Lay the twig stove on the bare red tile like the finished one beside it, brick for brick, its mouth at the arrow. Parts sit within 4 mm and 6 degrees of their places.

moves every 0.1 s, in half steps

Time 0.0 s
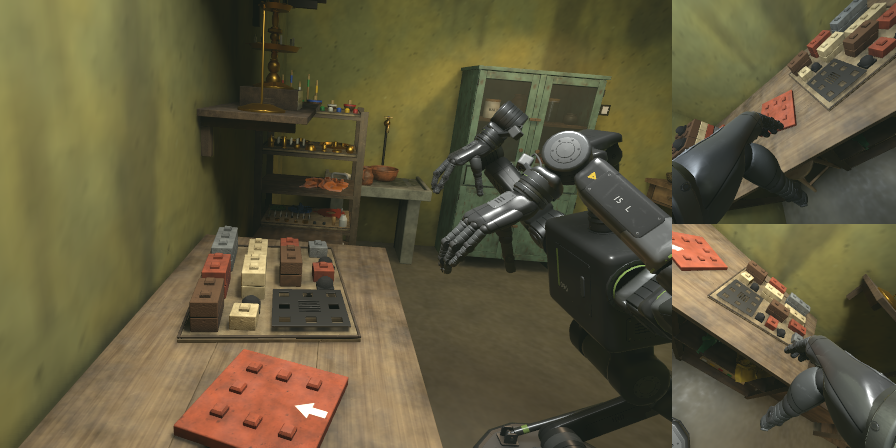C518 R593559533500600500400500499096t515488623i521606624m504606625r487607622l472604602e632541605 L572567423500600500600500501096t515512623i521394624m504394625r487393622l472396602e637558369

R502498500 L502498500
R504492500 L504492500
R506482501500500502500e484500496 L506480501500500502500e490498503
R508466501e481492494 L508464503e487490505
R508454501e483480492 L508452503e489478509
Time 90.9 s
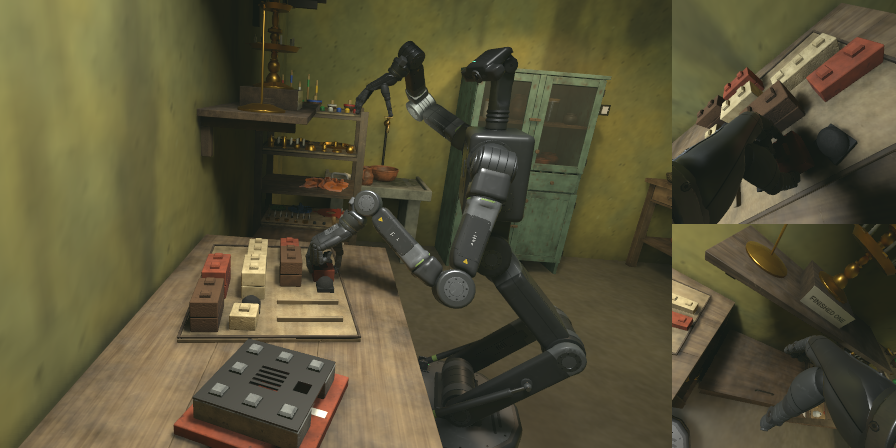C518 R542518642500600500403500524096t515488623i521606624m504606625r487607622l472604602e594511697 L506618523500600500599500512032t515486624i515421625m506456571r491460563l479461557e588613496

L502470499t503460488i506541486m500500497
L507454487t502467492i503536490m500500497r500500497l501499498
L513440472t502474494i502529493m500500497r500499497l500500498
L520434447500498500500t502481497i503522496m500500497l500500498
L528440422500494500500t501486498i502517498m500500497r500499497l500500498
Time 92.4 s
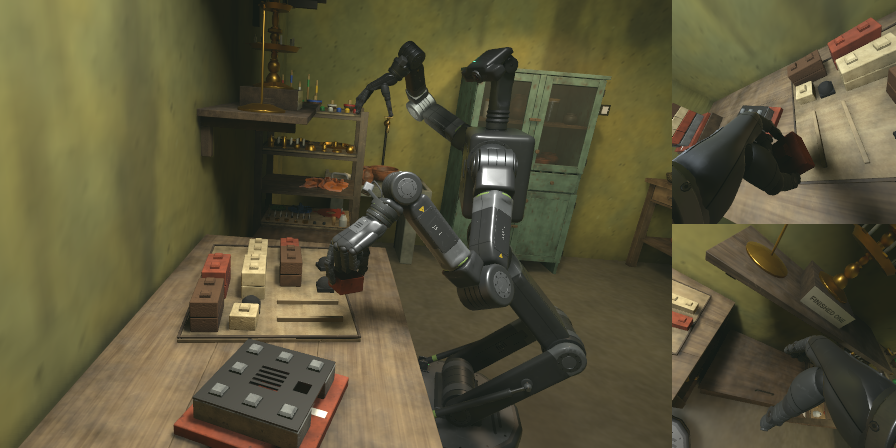C518 R542518642500600500403500524096t515488623i521606624m504606625r487607622l472604602e594511697 L518595459500600500588500548034t515488625i514422625m506455562r490458556l478459551e597599470

L491494387498462500500t502477496i503522495
L486494390498460500500t501478497i502521496
L481496397498458500500
L477498402498458500500
L476500408498460501500t502476496i503522496
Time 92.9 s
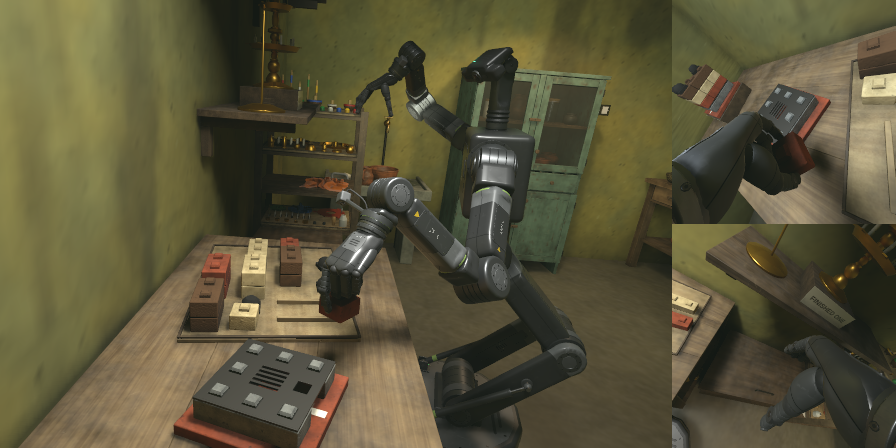C518 R542518642500600500403500524096t515488623i521606624m504606625r487607622l472604602e594511697 L514594431500600501566499575035t515488625i514422625m506455562r489457556l478458551e592593465

L475500412498460501500
L471504419498460500500
L470504425498462500500t501475496i502524495
L474506436498466501500t501474495i502525494
L479506450498472501500t502473495
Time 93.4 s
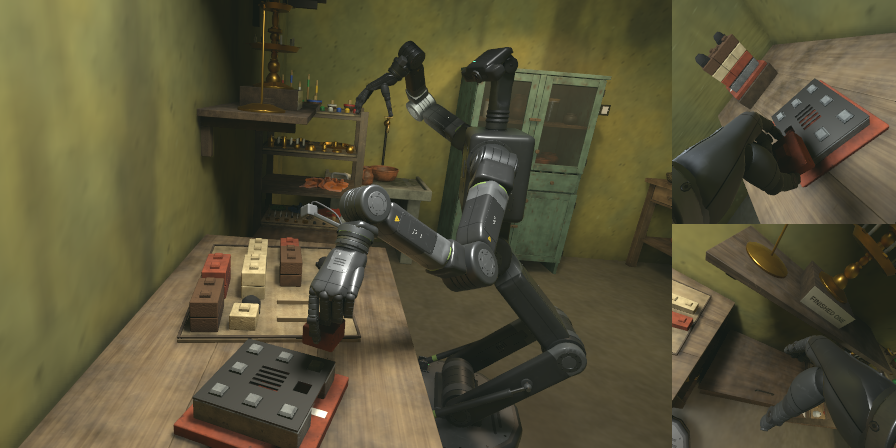C518 R542518642500600500403500524096t515488623i521606624m504606625r487607622l472604602e594511697 L507597412500600501539499592034t515488624i514422625m506455562r489457556l478458551e583584462

L485510466498480500500t502474495
L490508479498488500500t502475496
L496506493498494501500i503524495
hold
L501496502t501477496i504523495
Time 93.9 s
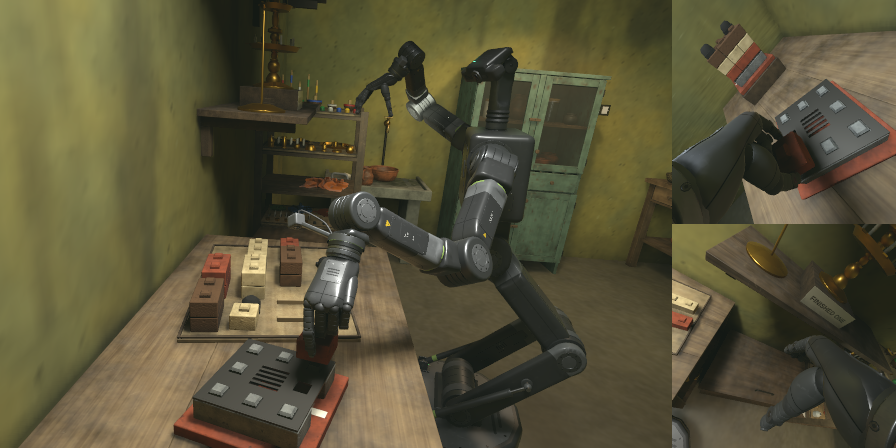C518 R542518642500600500403500524096t515488623i521606624m504606625r487607622l472604602e594511697 L505599408500600500531500595034t515488625i514422625m506455562r489457556l478458551e579581462

hold
Lt500477496i503522495
L500502502t501475496i502523495
L500514500501500502500t501474495i502525494
L500522500t502473495
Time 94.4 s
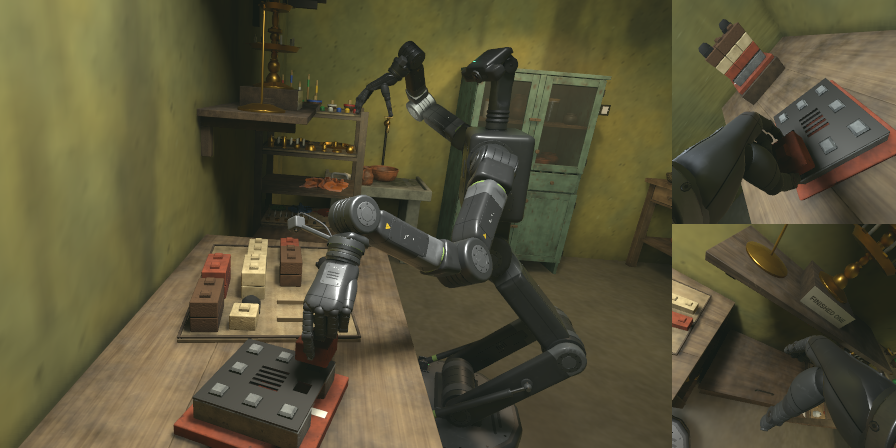C518 R542518642500600500403500524096t515488623i521606624m504606625r487607622l472604602e594511697 L505601408499600500531500595034t515488624i515422625m506455562r489457556l478458551e580582462

L500522500501500502500t502474495e508508500
L501518502
L501512502
L501506502t502475496i503524495
L502504500
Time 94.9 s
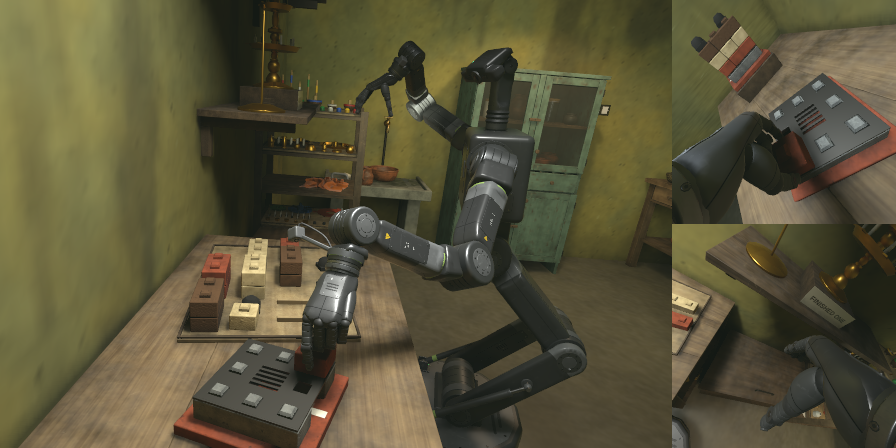C518 R542518642500600500403500524096t515488623i521606624m504606625r487607622l472604602e594512697 L505605408498600501531500595034t515488624i515422625m506455562r489457556l478458551e581584463

hold
hold
L500500500
hold
hold
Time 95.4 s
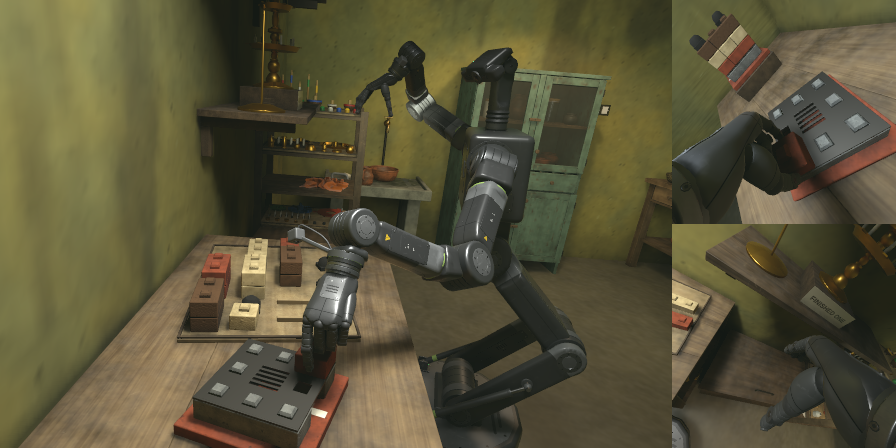C518 R542518642500600500403500524096t515488623i521606624m504606625r487607622l472604602e594512697 L505606408499600501531500595035t515489625i515423625m506455562r489457556l478458551e581584463

Lt501481497i502517497
Lt500493500i500506500
L500494502t500501500i500499500
L500492502t500501500i500499500
L500484502500502500500t500501500i500498500
L499476504t500501500i500498500
L492462515500506500500t500504500i500493500m500500502r500501501l500501501
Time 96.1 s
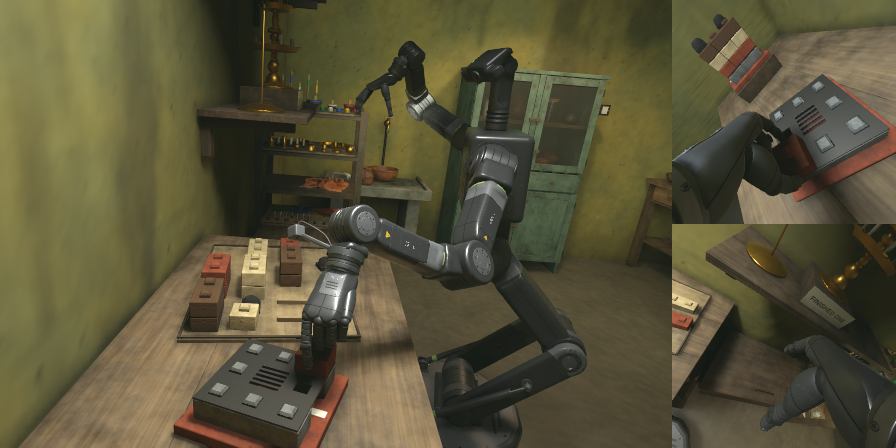C518 R542518642500600500403500524096t515488623i521606624m504606625r487607622l472604602e594512697 L505604408499600501532500595039t515492625i515420626m506455562r489457556l478458551e581583463

L481452530500510500500t500505500i500492500m500501506r501503503l500500503
L466446550500518500500t500503500m500502507r500502506l500501504
L454452567500524500500t501500500m500501507r500501504l501502506
L444462582500528500500t500499500m500500506r500500503l501502504
L439470586500532500500t500499500r500500502l501500502
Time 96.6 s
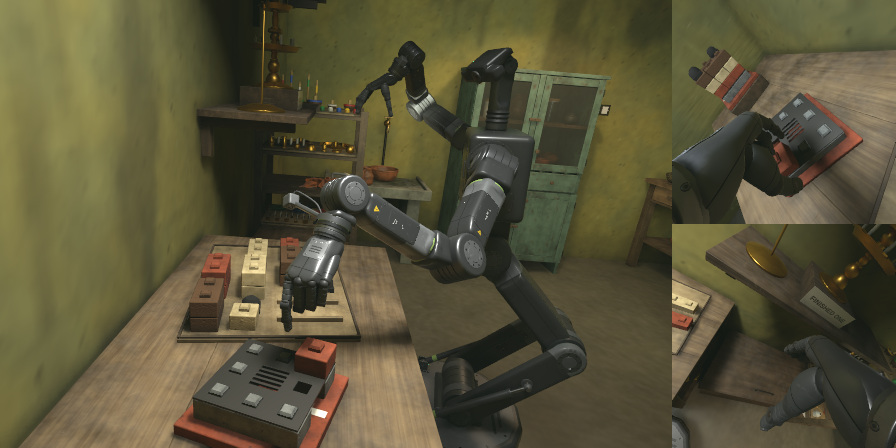C518 R542518642500600500403500524096t515488623i521606624m504606625r487607622l472604602e594512697 L496593421499600501547500588046t515495625i515412626m506457572r490460562l478460557e575580463

L436478590500534500500r500500502l500500501
L436482592500534500500r500500502l500500501
L436488592500532500500r500500502
L436490592500532500500r500500502
L436494592501534502500l501501501
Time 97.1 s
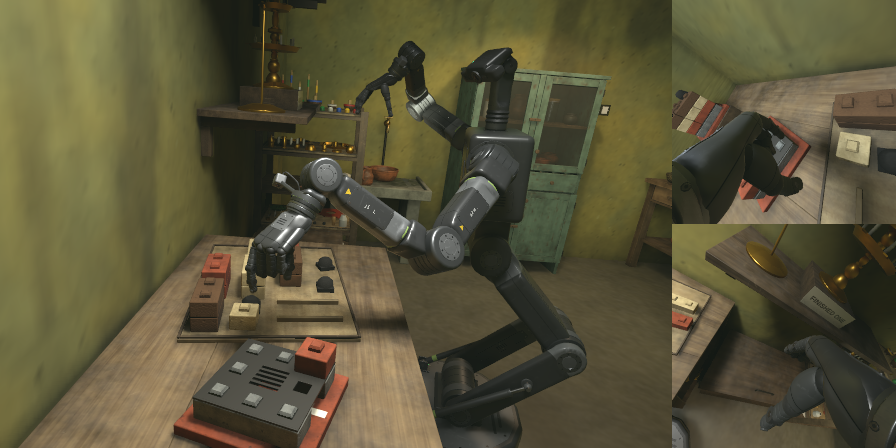C518 R542518642500600500403500524096t515488623i521606624m504606625r487607622l472604602e594512697 L479589443500600500570500571045t515495625i515412626m506457574r490460565l478460559e565579470

L436496592501534502500
L436498592500534500500
L436500592500532500500
L438502592500532502500
L438504592500534502500
